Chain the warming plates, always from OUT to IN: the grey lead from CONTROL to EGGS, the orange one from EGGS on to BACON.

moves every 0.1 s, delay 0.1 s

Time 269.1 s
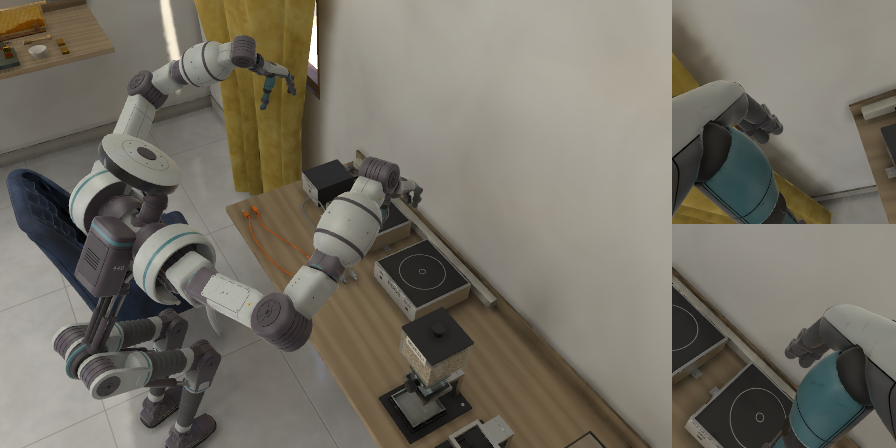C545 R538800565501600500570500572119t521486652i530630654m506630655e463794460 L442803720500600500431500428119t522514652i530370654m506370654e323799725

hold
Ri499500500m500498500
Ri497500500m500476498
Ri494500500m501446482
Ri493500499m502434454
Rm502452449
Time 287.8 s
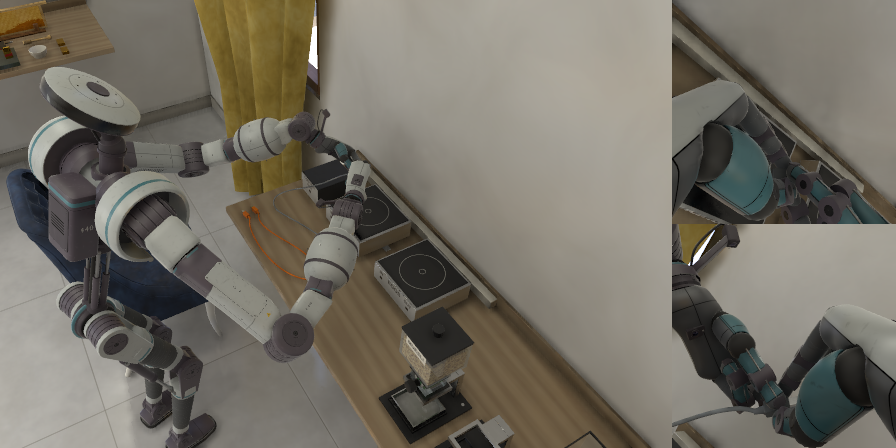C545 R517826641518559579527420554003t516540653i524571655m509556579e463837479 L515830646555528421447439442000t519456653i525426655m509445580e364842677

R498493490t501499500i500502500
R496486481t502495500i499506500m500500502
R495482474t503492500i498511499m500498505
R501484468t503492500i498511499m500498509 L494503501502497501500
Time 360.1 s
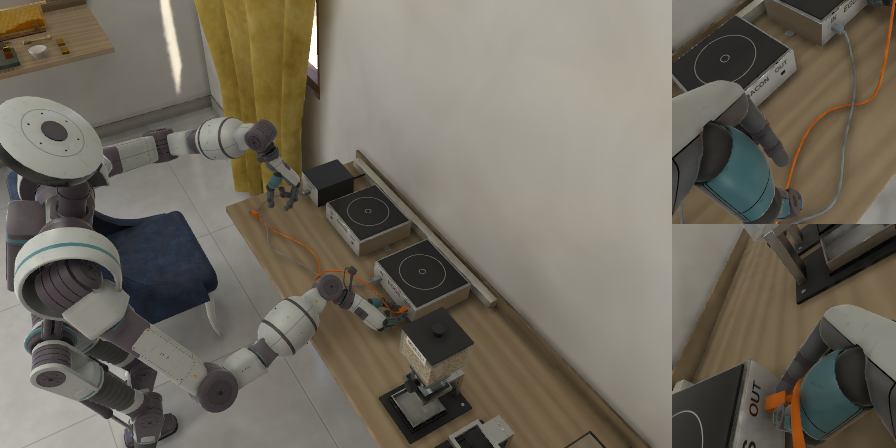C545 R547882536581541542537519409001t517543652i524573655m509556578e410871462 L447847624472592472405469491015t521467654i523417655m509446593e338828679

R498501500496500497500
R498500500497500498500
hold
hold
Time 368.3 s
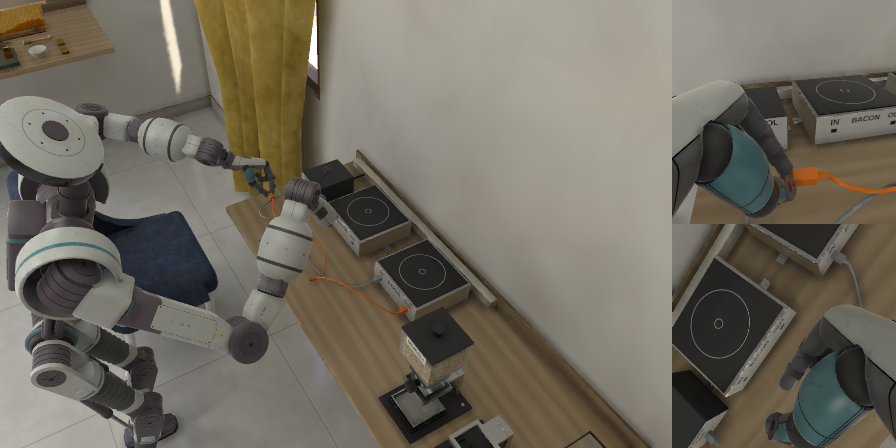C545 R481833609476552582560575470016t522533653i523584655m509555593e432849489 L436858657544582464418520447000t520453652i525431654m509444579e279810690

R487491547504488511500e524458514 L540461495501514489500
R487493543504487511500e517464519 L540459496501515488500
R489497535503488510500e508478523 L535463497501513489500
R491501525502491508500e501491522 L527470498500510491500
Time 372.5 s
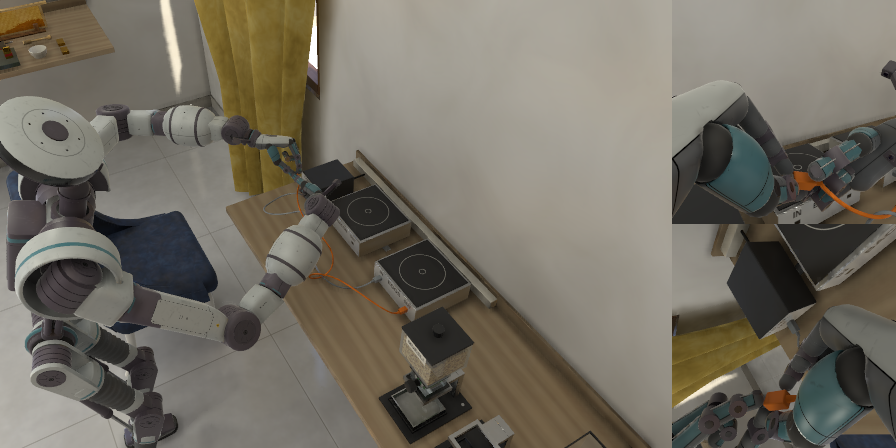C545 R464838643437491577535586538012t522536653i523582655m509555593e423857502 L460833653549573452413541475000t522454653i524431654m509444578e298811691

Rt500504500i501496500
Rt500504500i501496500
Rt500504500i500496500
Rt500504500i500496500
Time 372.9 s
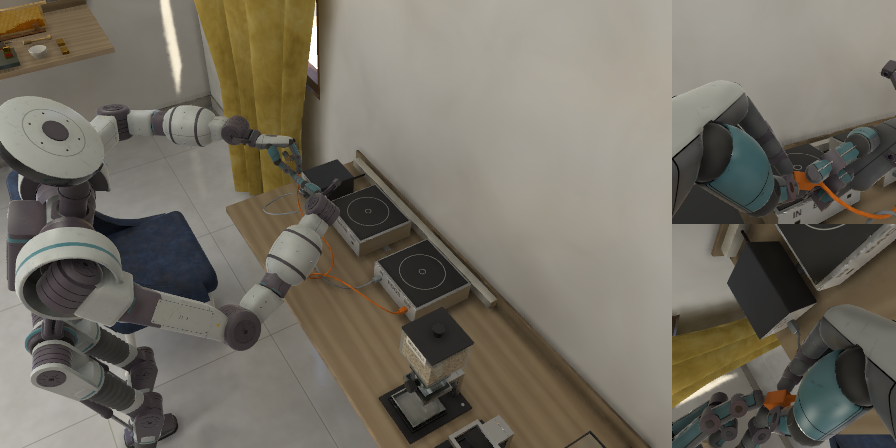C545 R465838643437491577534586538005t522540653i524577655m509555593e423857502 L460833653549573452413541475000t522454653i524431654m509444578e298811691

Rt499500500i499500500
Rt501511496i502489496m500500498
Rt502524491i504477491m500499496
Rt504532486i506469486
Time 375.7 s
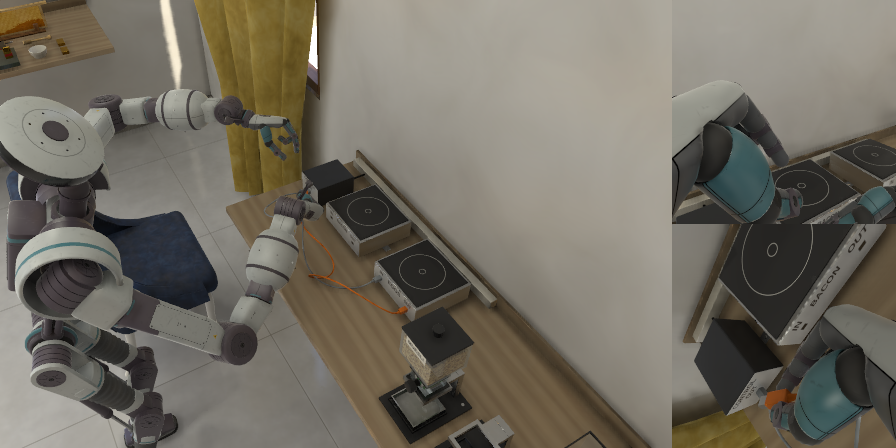C545 R470855640480529594570571493000t521544652i524575654m509555579e420862492 L455816657548573451412542476015t522467653i523417655m509445592e294803693

R502517497492515489500
R502517497492515489500e491506508
R502518498491515489500
R502517498491515490500
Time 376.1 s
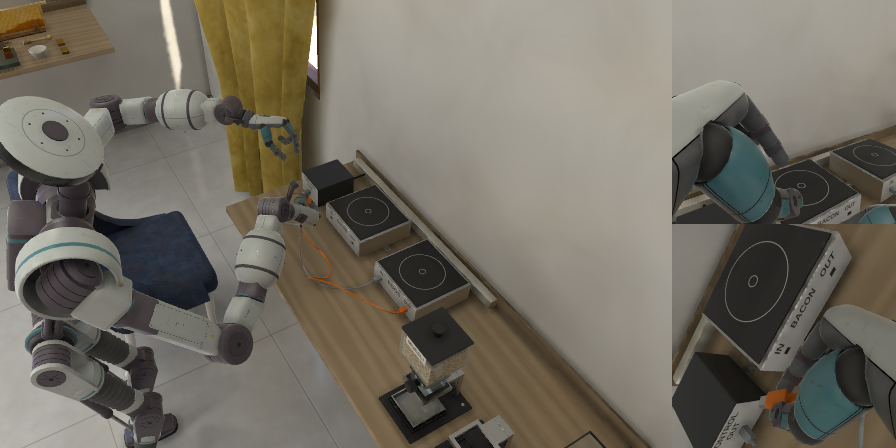C545 R472862638505540592576558471000t521544652i524575654m509555579e417865494 L455816657548573451412542476015t522467653i523417655m509445592e294803693

R501519499491514490500
R503518499492514489500
R502518500492515489500e491503519 L500499500
R503518500491515489500
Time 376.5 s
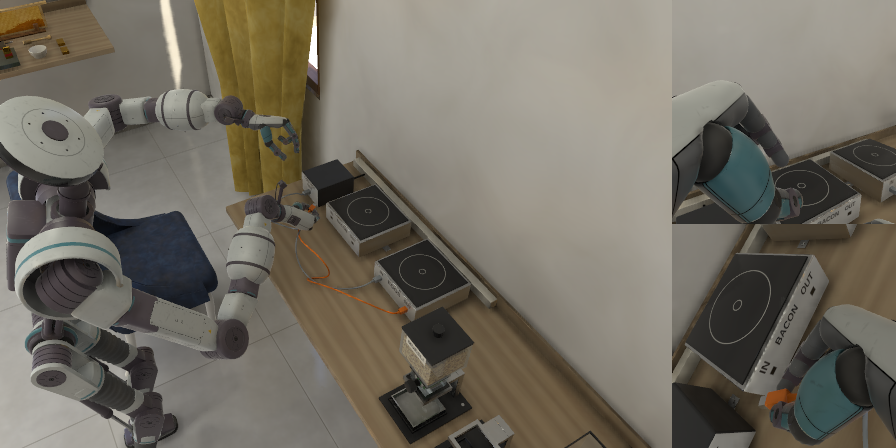C545 R473868637525546585577544453000t521544652i524575654m509555579e413867499 L455816657548573451412542476015t522467653i523417655m509445592e294803693

R503517501491515489500
R504517501491515490500
R503517502492515490500
R504516503491515489500t506529488e498492528
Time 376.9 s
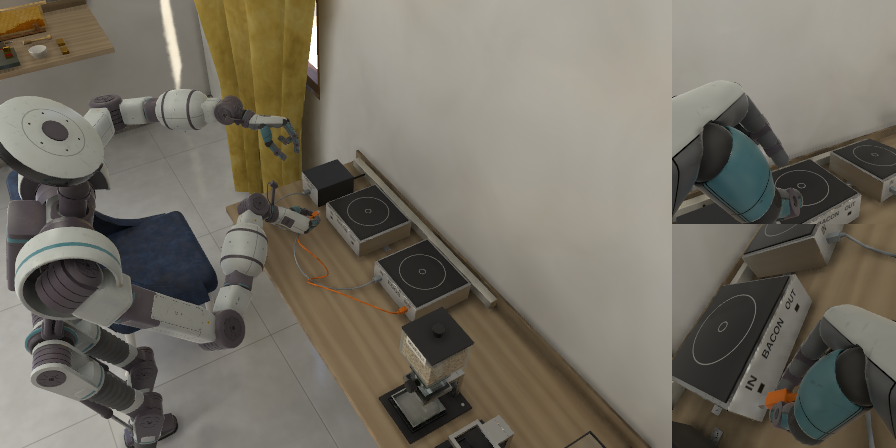C545 R476875636548550572570527434000t521544652i524575654m509555579e410867507 L455816657548573451412542476015t522467653i523417655m509445592e294803693

R504516504491515489500e506484529
R506514505491515489500e509479532
R505513505492513491500e507479530
R504510505494510493500e506480527
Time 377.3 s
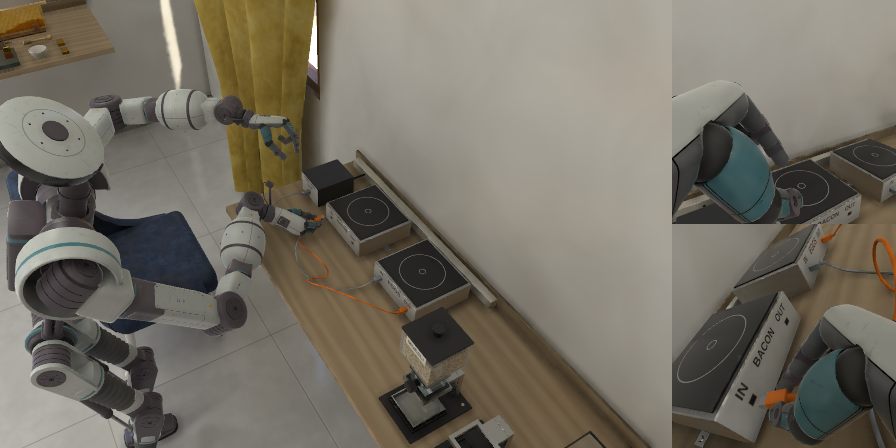C545 R479881637569548555558508419000t521544652i524574654m509555579e411862518 L455816657548573451412542476015t522467653i523417655m509445592e294803693

R503506503496508495500e505482521
R503505502497505497500e504486516
R501503501498503498500e502492509
hold
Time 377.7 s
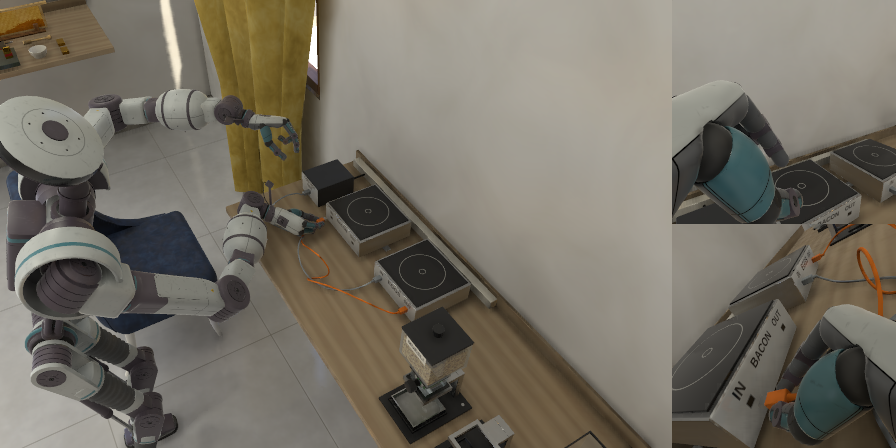C545 R481883638577545545550500414000t521544652i524574654m509555579e413855527 L455816657548573451412542476015t522467653i523417655m509445592e294803693

hold
hold
hold
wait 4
R503501502502503502500e502493508
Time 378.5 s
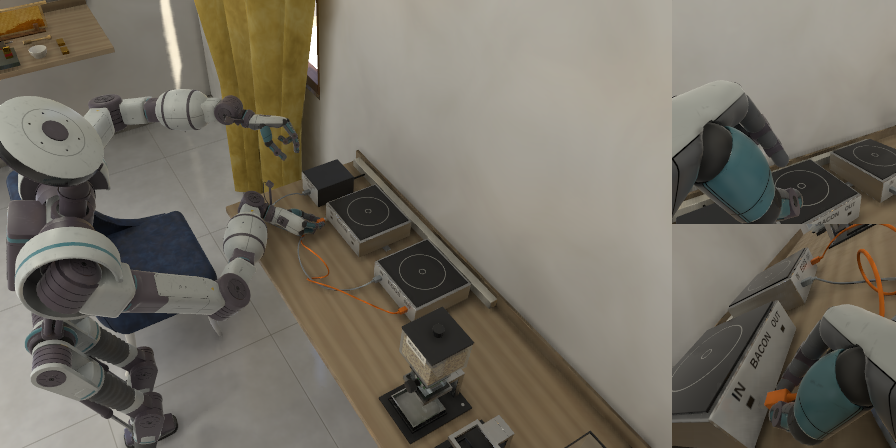C545 R481883638577545544550499413000t521544652i524574654m509555579e413855528 L455816657548573451412542476015t522467653i523417655m509445592e294803693

R506500504505506504500e503487515
R507498506505507504500e499489517
R506499505504506504500e495496514
R505502503
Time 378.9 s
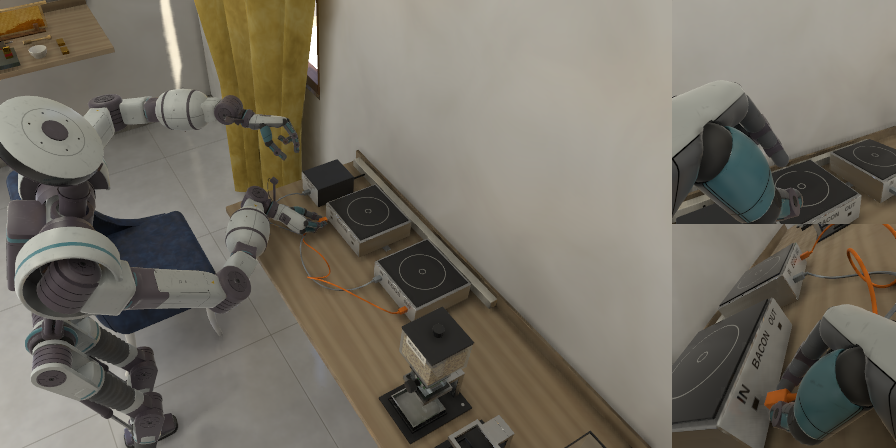C545 R483883640579547540542507410000t521544652i524574654m509555579e412851533 L455816657548573451412542476015t522467653i523417655m509445592e294803693

R505499503
R505499502
R505500502
R505501502
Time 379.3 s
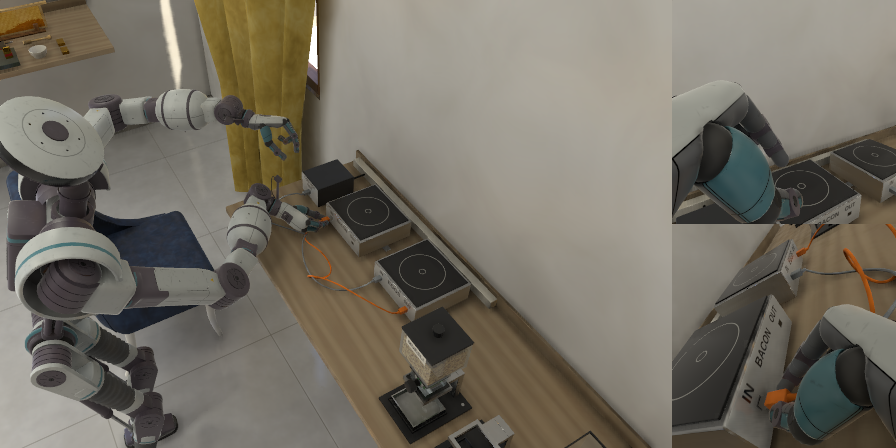C545 R485883640579547540541508409000t521544652i524574654m509555579e412850535 L455816657548573451412542476015t522467653i523417655m509445592e294803693

R504500503
R504500502
hold
hold
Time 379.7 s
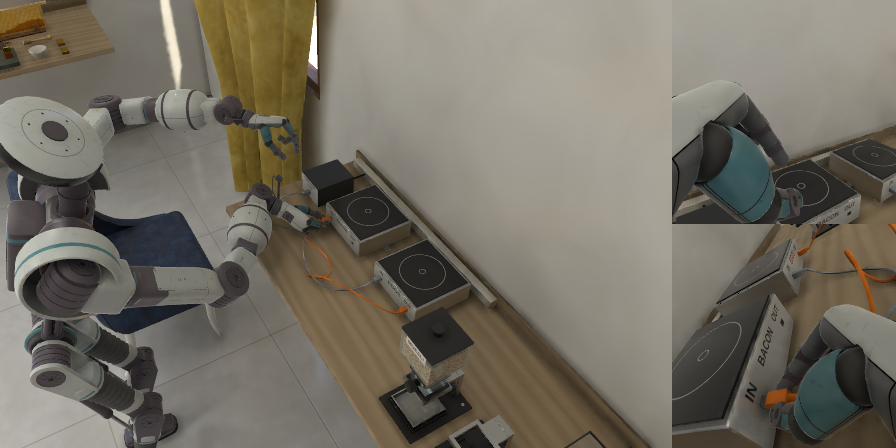C545 R486883641579547540541508409000t521544652i524574654m509555579e412850536 L455815657548573451412542476015t522467653i523417655m509445592e294803693

hold
hold
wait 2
R503500502501501500500
R505500503502501501500
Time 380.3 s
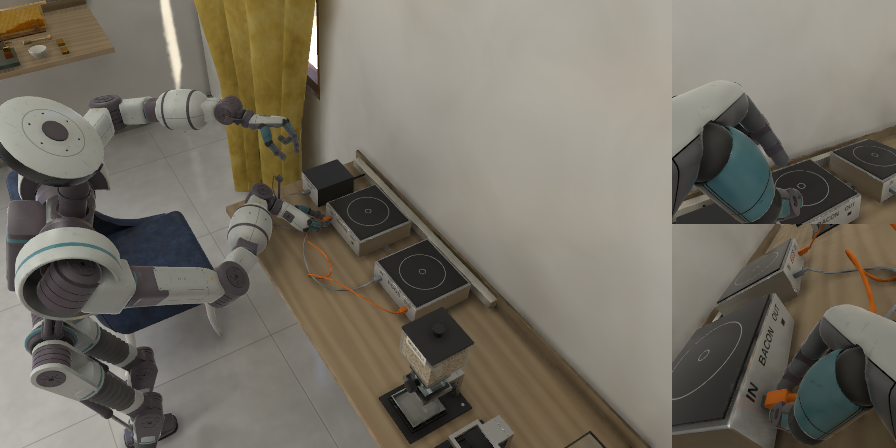C545 R486883641579547540541508409000t521544652i524574654m509555579e412850536 L455816657548573451412542476015t522467653i523417655m509445592e294803693

R506500504503500502500e497501502
R508500504504500502500e496503501
R508501504504500502500e496502501
R509501505503500501500e498500502
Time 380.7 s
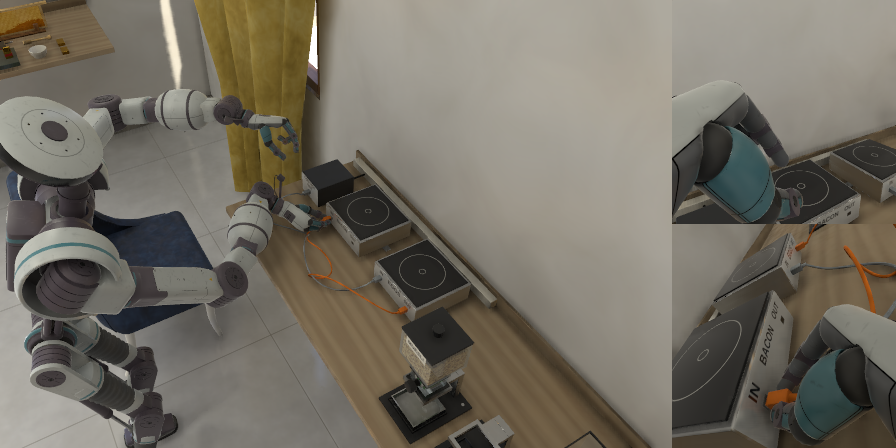C545 R487883642578547541540512409000t520545652i524575654m509555579e411851536 L455815657548573451412542476015t522467653i523417655m509445592e294803693

R509501505502499501500e499498502
R507501504502499501500e499499502
Rt506529488
R506501504501500500500
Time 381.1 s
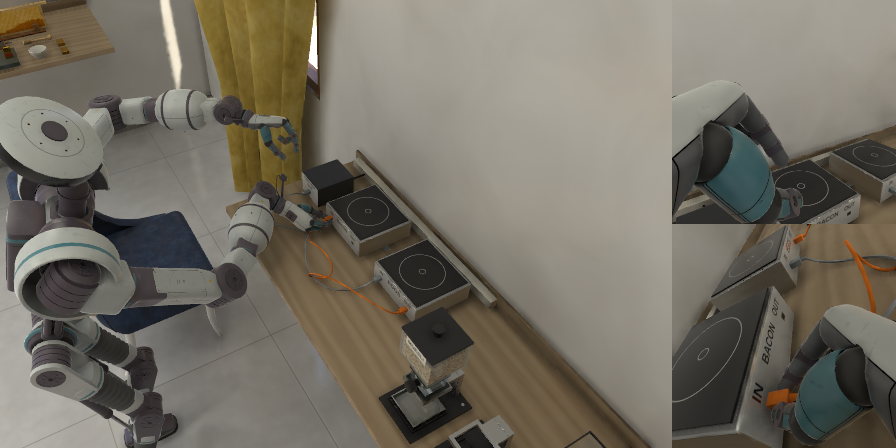C545 R488883642577547543540516410000t519545652i524575654m509555579e410851536 L455815657548573451412542476015t522467653i523417655m509445592e294803693

hold
hold
R503501502498499499500
R500501501495499497500e505495501
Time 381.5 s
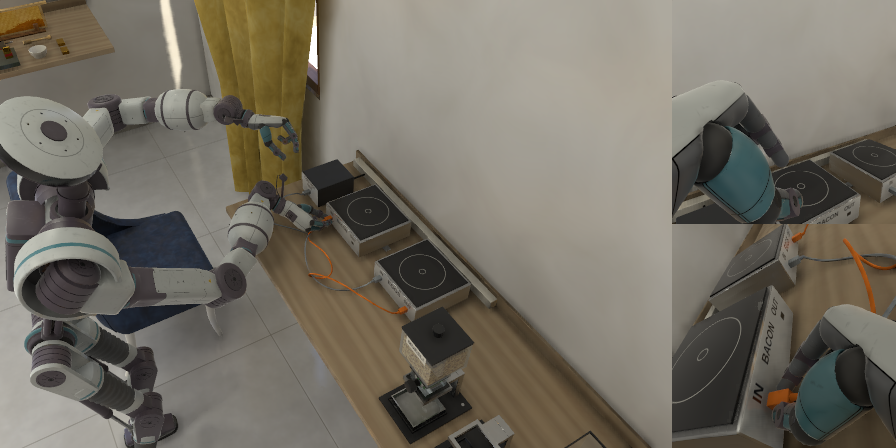C545 R488883642577547543540517410000t518545652i524575654m509555579e410851536 L455815657548573451412542476015t522467653i523417655m509445592e294803693

R499501500494499496500
R499500500495500497500e505493502
R499500500
hold
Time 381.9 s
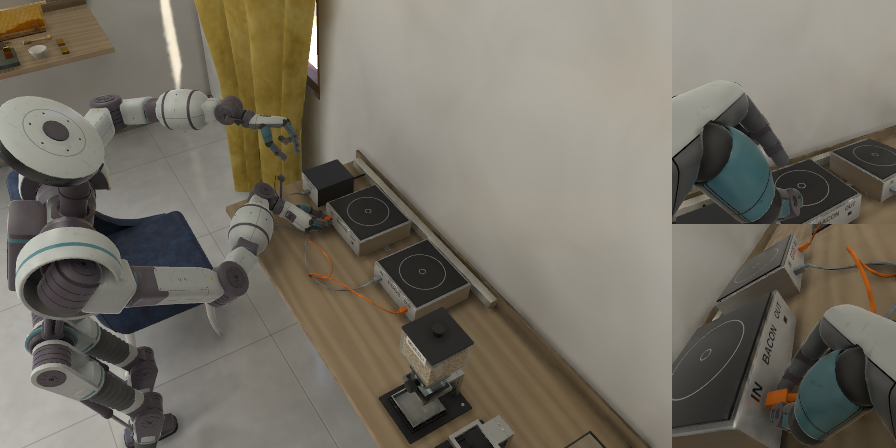C545 R488883642579546540541509409000t520544652i524575654m509555579e411850537 L455816657548573451412542476015t522467653i523417655m509445592e294803693

hold
hold
R501500501t503523491i504477491
Rt501508498i501492498
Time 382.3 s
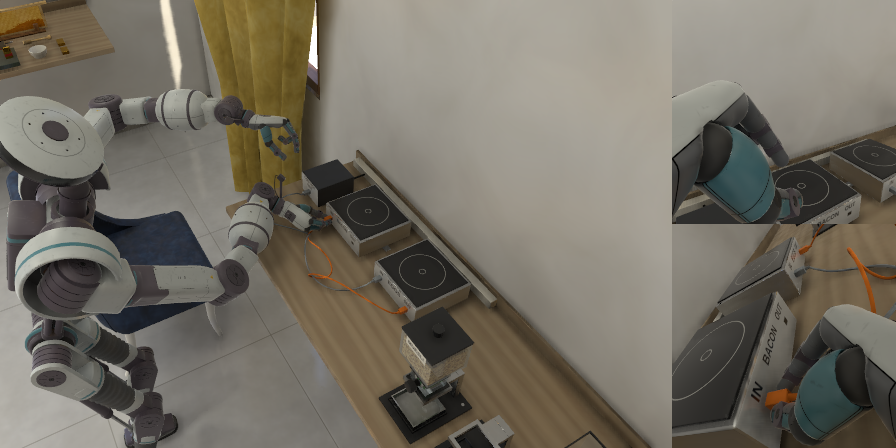C545 R488883642579547540541509409000t520544652i524575654m509555579e411849537 L455816657548573451412542476015t522467653i523417655m509445592e294803693

R502500501t500499500i500501500
R501500501
R498496499t501499500
R493490496i500500499e508498492
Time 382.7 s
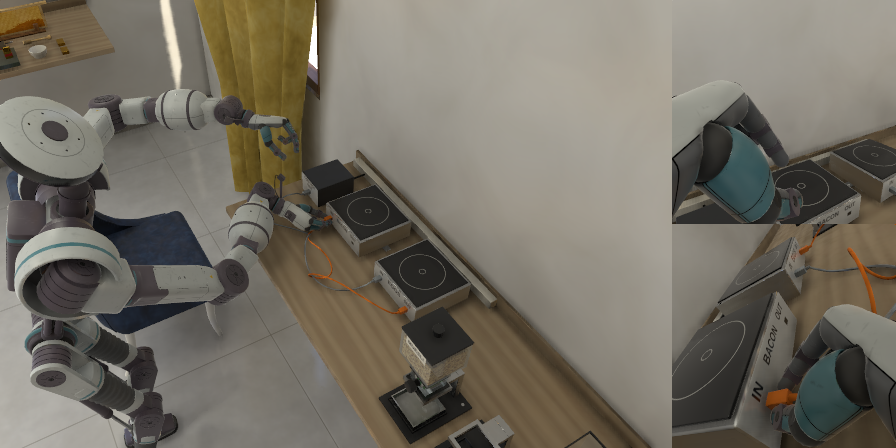C545 R488883642579547540541509409003t519543652i524577655m509555579e411849538 L455816657548573451412542476015t522467653i523417655m509445592e294803693

R485479491t501497500i500502500e515496486
R477469487t501491500i499507500m500499503e520492482
R473464485m500498507e518493482
R474461485i499504500m500499511e514495485
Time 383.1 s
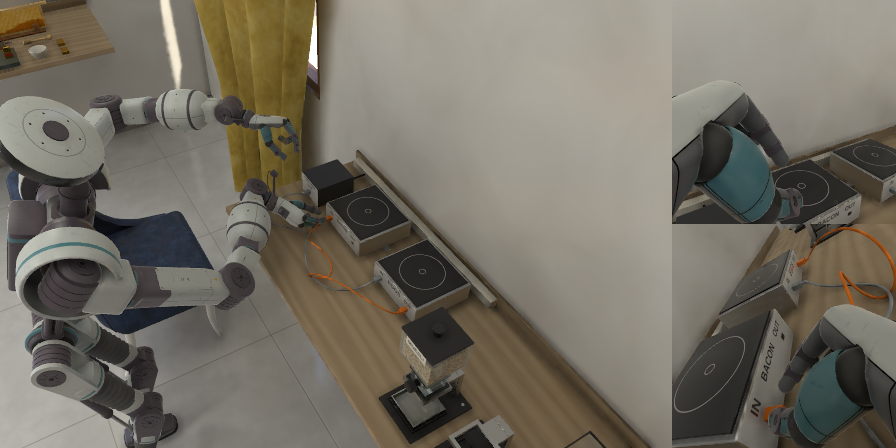C545 R479872637579546540541509409013t521535652i523583654m509554582e418847531 L455815657548573451412542476015t522467653i523417655m509445592e294803693

R475462486t501498501m500499509e510496488
R476462487m500500503e505500491
R477464489i500499500m500500503e483522496
R479468488e463540501
